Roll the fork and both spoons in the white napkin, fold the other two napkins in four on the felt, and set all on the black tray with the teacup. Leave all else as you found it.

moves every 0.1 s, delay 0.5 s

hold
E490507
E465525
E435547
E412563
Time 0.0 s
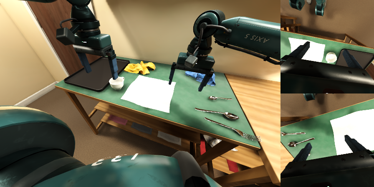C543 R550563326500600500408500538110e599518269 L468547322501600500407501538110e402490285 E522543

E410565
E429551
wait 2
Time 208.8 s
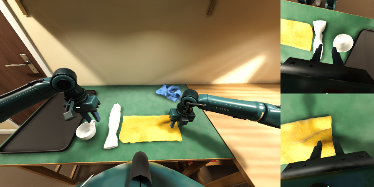C540 R554623320495600500600505500036e617555277 L447591310515599500401515501034e379554267 E500540

hold
hold
R500502500
R500504500
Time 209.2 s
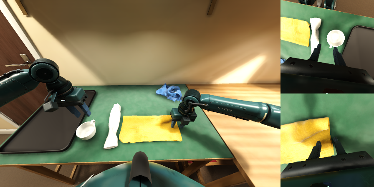C540 R555623320495600500600505500042e618555277 L440586311517598500402517502040e377552263 E500540

R500506500
R499506500
R499505500
R500504500
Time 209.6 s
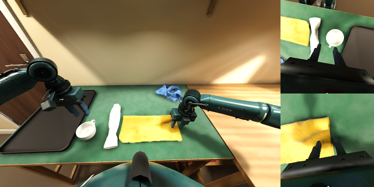C540 R555623320495600500600505500042e618555277 L440585311517598500402517501040e377552263 E500540

hold
hold
R499503500500500500496
R498503500500500501491
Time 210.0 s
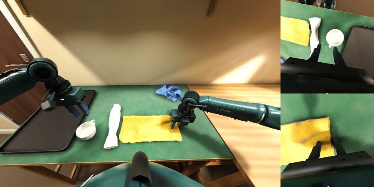C540 R554625320495600500600505500042e617556277 L440585311517598500402517501040e377552263 E500540

R496503500
R495503500499500501493
R494503500
R494502499500500502494
R494502499
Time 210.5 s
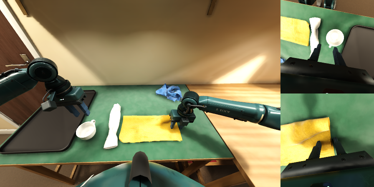C540 R555626320496600500600504499035e617557277 L440585311517598500402517501040e377552263 E500540

R496502499500499501495
R495502499
R496502500499500501495
R497502500
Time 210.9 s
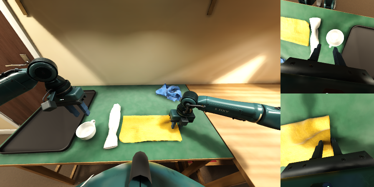C540 R554626320496600500600504499024e616557278 L440585311517599500402517501040e377552263 E500540

R498502499500500500496
R497502499
R497503500500500500497
hold
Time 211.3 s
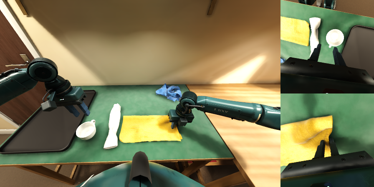C540 R552626320495600500600505500014e616557279 L440585311517598500402517501040e377552263 E500540

R500503500499500500504
R500503500499500500495
hold
R500503499500500500500
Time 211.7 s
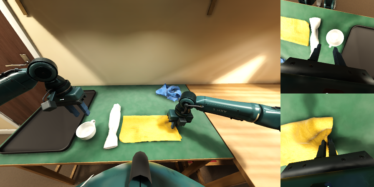C540 R551625320495600500600505499006e615557279 L440585311517598500402517501040e377552263 E500540

hold
hold
hold
R500500499
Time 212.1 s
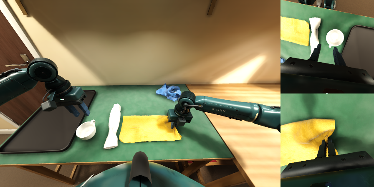C540 R551625320495600500600505499003e615557280 L440585311517598500402517501040e377552263 E500540

R499497499
R498491500500500499500
R497485500500500498500
R496482500500500498500
R495481500500500498500
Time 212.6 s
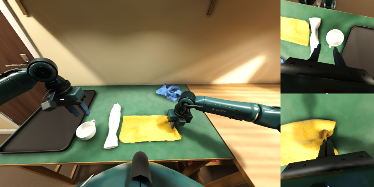C540 R551625320495600500600505500003e615557279 L440585311517598500402517501040e377552263 E500540

R494482501500500498500
R494482500500500497500e493490509
R493482500500500497500e493489509
R491483500500500497500
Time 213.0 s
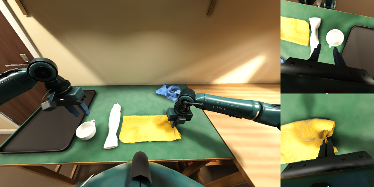C540 R549620320497600500600503499003e614555281 L440585311517599500402517501040e377552263 E500540

R489483500499500497500
R486482500500500497500
R484482500500500496500
R483483500500500496500
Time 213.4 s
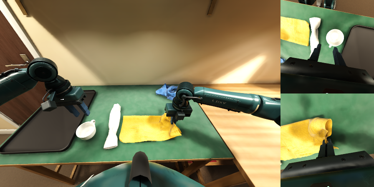C540 R546612320501600500600499499003e612551284 L440586311517598500402517501040e377552263 E500540

R482485501500500496500
R482487501500500497500
R482490500500500497500
R481492500500500496500
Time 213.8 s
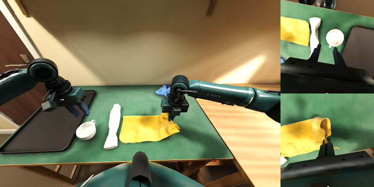C540 R540603320507600500600493499003e606549290 L440586311517599500402517501040e377552263 E500540

R479493500500500496500
R478493500500500497500
R478494500500500497500e474489511
R478495500500500497500e475483510
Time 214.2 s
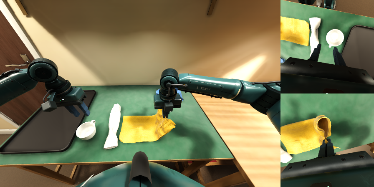C540 R533598320511599500599489499003e597546296 L440586311517599500402517501040e377552263 E500540

R478496500500500497500e475487509
R479498500500500497500e475495507
R480501500500500497500e474498506
R479505500500500497500e473494505
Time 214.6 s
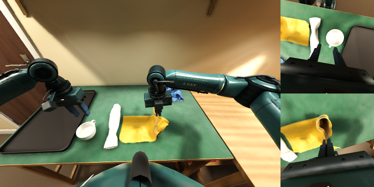C540 R523595320517599500599483499003e586543301 L440586311517599500401517501040e377552263 E500540

R479508500500500497500e473491504
R478510500500500496500e471496503
R478513500500500496500
R480514500500499497500
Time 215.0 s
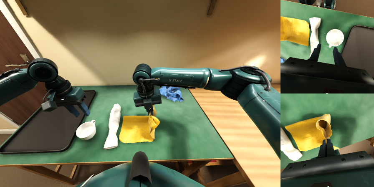C540 R514594320522598499598478499003e575539304 L440586311517599500402517501040e377552263 E500540

R482513500501499498500
R485512500501500498500
R489509500500500498500
R493506500
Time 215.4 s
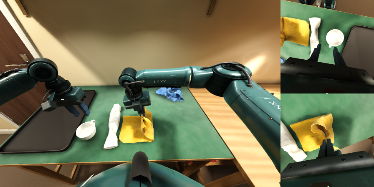C540 R504598320527596499596473499003e562538306 L440585311517599500401517501040e377552263 E500540

R497503500
hold
hold
hold
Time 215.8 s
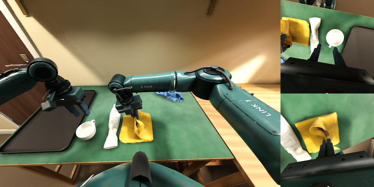C540 R497603320531595500595469500003e553540305 L440585311517599500402517501040e377552263 E500540

hold
hold
hold
hold
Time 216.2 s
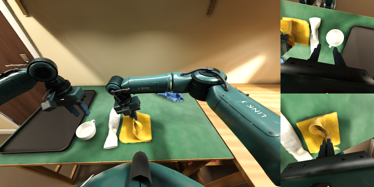C540 R496604320531595500595469500003e552541305 L440585311517598500402517501040e377552263 E500540

hold
R498503500500500499500
R495507500
R491511500500500498500
R489514500500500498500
R486517499500500498500
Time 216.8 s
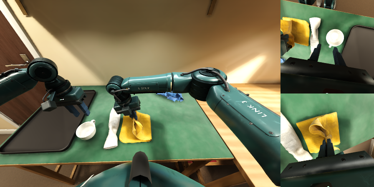C540 R496604320531595500595469500003e552541305 L440585311517598500402517501040e377552263 E500540

R485519499500500498500
R486518500501500498500
R487516500501500498500
R490512500500500498500
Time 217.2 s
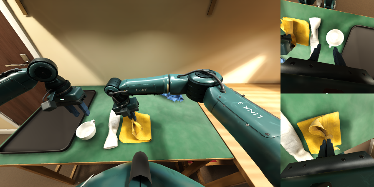C540 R493609320533594499594467500003e547543305 L440585311517599500402517501040e377552263 E500540

R494507500
R497503500
hold
hold
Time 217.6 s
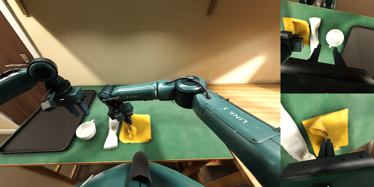C540 R488616320536593500593464499003e538548302 L440585311517599500402517501040e377552263 E500540

hold
hold
hold
R500503499500500499500
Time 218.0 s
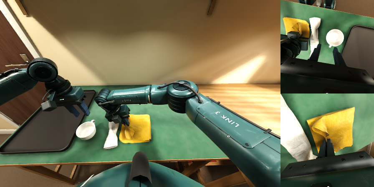C540 R485618320537593500593463499003e535550301 L440585311517599500402517501040e377552263 E500540

R499506499
R499507498500500499500
R499506499500500499512
R499504499500500499500
hold
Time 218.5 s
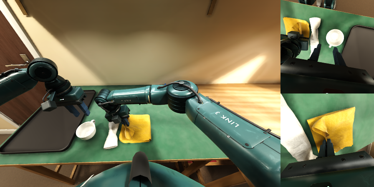C540 R485618320537593500593463499003e535550301 L440585311517598500402517501040e377552263 E500540

hold
hold
R498500500500500501500
R496500500
